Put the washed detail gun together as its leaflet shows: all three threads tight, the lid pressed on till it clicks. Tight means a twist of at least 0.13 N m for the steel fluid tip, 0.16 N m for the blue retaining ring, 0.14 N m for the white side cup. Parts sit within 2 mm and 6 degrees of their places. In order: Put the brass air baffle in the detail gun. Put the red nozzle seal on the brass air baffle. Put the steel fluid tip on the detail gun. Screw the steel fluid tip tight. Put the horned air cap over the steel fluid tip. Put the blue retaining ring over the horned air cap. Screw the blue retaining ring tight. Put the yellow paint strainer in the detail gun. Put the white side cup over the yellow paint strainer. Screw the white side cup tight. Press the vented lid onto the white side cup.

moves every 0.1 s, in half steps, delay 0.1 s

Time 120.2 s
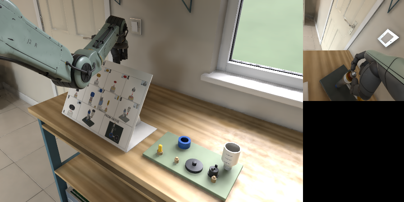C529 R458602514500600505499495600006t510538628i537571631m508554584r487550575e441564399

Rt503508499i497492498
Rt506509498i495492497
Rt506506498
Rt506504498
Rt506504498i495495497
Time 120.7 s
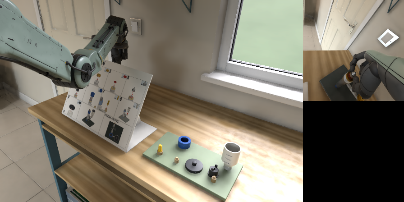C529 R458602514500600505499495600000t512542628i535568631m508554584r487550575e441564399

Rt507503498
Rt508504498i494495497
Rt509504497i495495496
Rt509505497i495495496
Rt508506497i496494496
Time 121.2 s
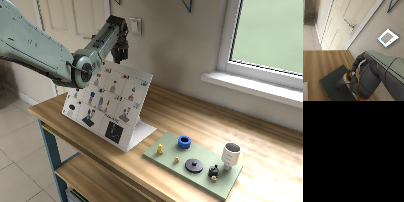C529 R459602514499600505499495600004t518539628i528571632m508554584r487550575e441564400

R499500498t507507497
Rt503499500i499501500
Rt502498500i500504500
Rt501497500i500504500
Rt497498499i502503499
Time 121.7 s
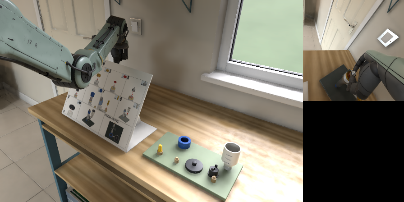C529 R459602514499600505499495600009t524536629i524574631m508554584r487550575e441564399

Rt491500500i507500500
Rt487502500i512497500
Rt488504500i511495500
Rt494505499i505494499
Rt501507499i499492498
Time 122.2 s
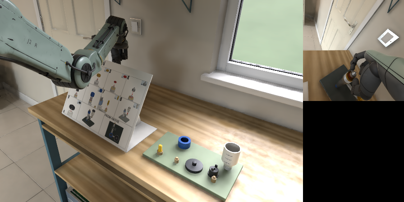C529 R458602514500600505499495600005t509538628i537571631m508554584r487550575e441564399

Rt505509499i495491498
Rt507506499i495493498
hold
Rt506504498i495495497
Rt507504498
